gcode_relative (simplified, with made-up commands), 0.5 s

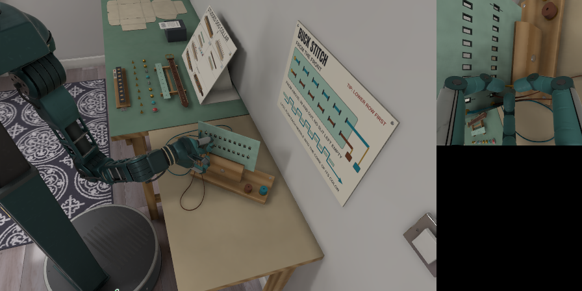R 333 -368 133, 77 -20 -60, -54 30 -79, 17, tips 0 -17 136, 15 8 136, -14 8 137. Base. Camera -194 -753 889, 56 37 -74, 59 -81 4

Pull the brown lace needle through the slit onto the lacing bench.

G91 G1 X15.6 Y3.9 Z-14.2 A0.0 B0.0 C0.0 S16.7
